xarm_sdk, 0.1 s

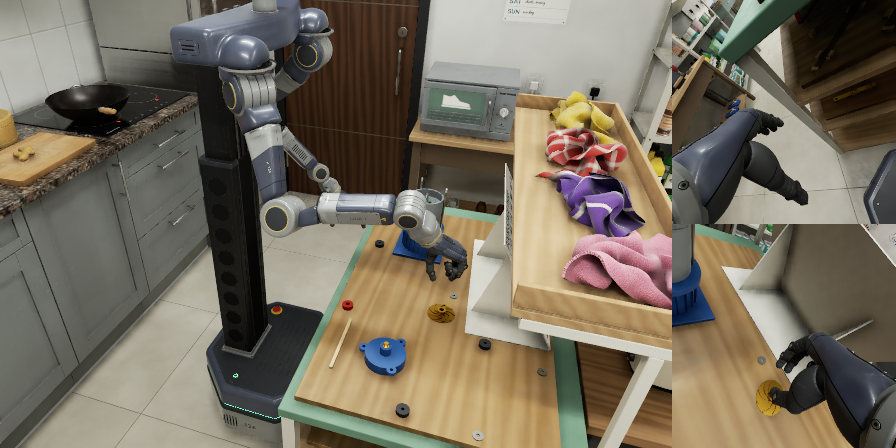R 581 -227 908, 0 0 -100, 86 52 0, 29, tips 15 22 124, 24 66 125, 6 67 125, -10 40 66, -21 39 59. L 191 288 669, 0 0 -100, -96 -29 0, 96, tips 15 12 123, 21 -106 124, 4 -106 125, -13 -107 122, -28 -104 102. Base. Camera 614 -1227 1655, -25 81 -53, 95 31 2
right.set_servo_cartesian([581.1, -226.8, 907.9, -179.8, 0.1, 121.1])
right.set_gripper_position(258)
right.move_thumb(15.2, 22.4, 123.8)
right.move_index(23.7, 66.2, 125.1)
right.move_middle(6.0, 66.8, 124.9)
right.move_ring(-9.9, 40.2, 65.6)
right.move_little(-21.1, 39.3, 58.9)
left.set_servo_cartesian([190.6, 288.5, 668.8, 180.0, -0.1, -72.9])
left.set_gripper_position(850)
left.move_thumb(15.0, 12.0, 123.1)
left.move_index(21.1, -105.7, 124.2)
left.move_middle(4.0, -106.2, 125.3)
left.move_ring(-12.6, -106.9, 121.5)
left.move_little(-28.2, -104.4, 102.2)
base.move(0.0, 0.0, 0.0)

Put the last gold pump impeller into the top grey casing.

right.set_servo_cartesian([592.2, -257.5, 876.1, -179.7, 0.1, 120.6])
right.set_gripper_position(248)
right.move_thumb(15.2, 25.4, 123.8)
right.move_index(23.7, 67.4, 125.6)
right.move_middle(6.0, 67.6, 125.4)
right.move_ring(-10.7, 40.3, 66.1)
right.move_little(-21.0, 38.5, 59.3)
left.set_servo_cartesian([190.6, 288.7, 668.8, 180.0, -0.1, -72.9])
